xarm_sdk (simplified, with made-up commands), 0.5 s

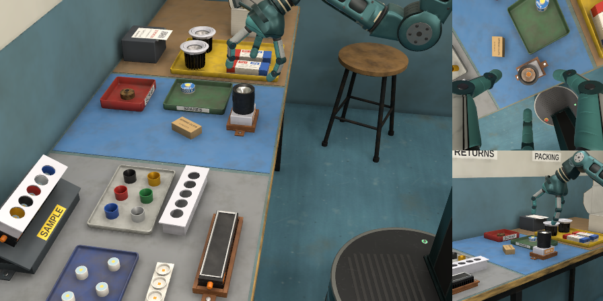R 534 -74 172, 27 -5 -96, -89 -40 -23, 99, tips 0 -58 152, 50 29 152, -50 29 152. Base. Camera 574 1067 736, 2 -81 -59, -100 -2 0
arm.set_servo_cartesian([534.4, -73.7, 171.8, -166.8, -8.7, -68.0])
arm.set_gripper_position(569)
arm.move_thumb(0.0, -58.1, 152.3)
arm.move_index(49.9, 28.8, 152.2)
arm.move_middle(-49.9, 28.8, 152.2)
base.move(0.0, 0.0, 0.0)

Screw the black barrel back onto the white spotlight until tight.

arm.set_servo_cartesian([494.1, -67.6, 188.8, -154.2, -11.6, -77.1])
arm.set_gripper_position(571)
arm.move_thumb(0.0, -58.0, 152.1)
arm.move_index(50.0, 29.4, 152.2)
arm.move_middle(-50.0, 29.4, 152.2)
